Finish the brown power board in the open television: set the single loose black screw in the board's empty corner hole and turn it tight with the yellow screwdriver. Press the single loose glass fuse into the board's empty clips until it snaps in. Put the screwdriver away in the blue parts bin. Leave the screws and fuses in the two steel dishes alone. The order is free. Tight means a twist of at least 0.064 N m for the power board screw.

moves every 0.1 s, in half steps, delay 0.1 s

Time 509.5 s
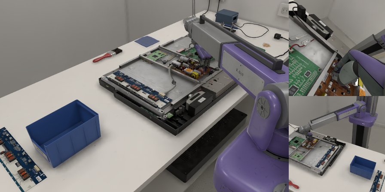C537 R576681559490599509570513430000t515538622i517557621m506536586r491532578l481533570e563625547

hold
Ri500501500
hold
hold
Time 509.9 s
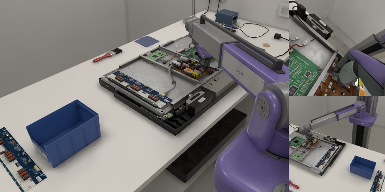C537 R576681559490599509570514430000t515538622i517557621m506536586r491532578l481533570e563624547

Rt500502499i500502500
Ri500501500m500500499r500499498l501500499
hold
Rm500499498l501499499
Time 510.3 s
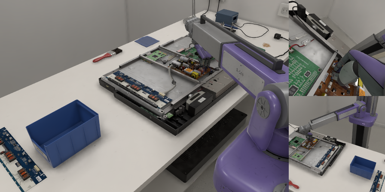C537 R576681559490599509570514430000t515538622i517558621m506536586r491531577l482533569e563624547

Rr500500498
hold
hold
R500498500
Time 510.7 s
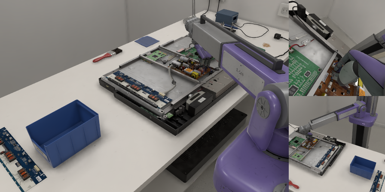C537 R576681559490599509570514430000t515538622i517558621m506535585r491531576l482532569e563624547

Rl501500500
hold
hold
hold
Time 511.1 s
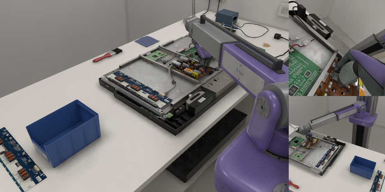C537 R575681560490599509570514430000t515539622i517558621m506535585r491531576l482531568e563624547

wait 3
R500498500
hold
hold
R502496498
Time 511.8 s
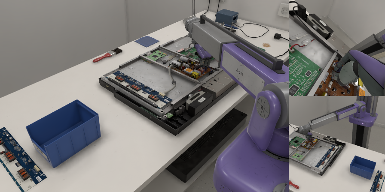C537 R575681560490599509570514430000t515539621i517558621m506535585r491531576l482531568e563624547

hold
R500496498t500501500
R500496498t500500501i499510502m500501502r500500502l500501502
Rt500503500i499507501
